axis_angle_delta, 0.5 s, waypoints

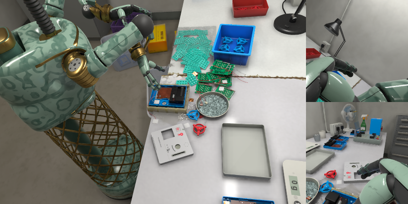R 325 -200 891, 46 -50 -73, -71 -70 2, 81, tips 13 -10 104, 17 88 104, 3 89 105. L 332 -103 1104, 10 -97 -24, -100 -9 -3, 81, tips 13 10 103, 18 -89 104, 3 -89 105. Camera 36 -778 1544, 24 59 -77, 82 -55 -17

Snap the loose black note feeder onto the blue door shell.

done
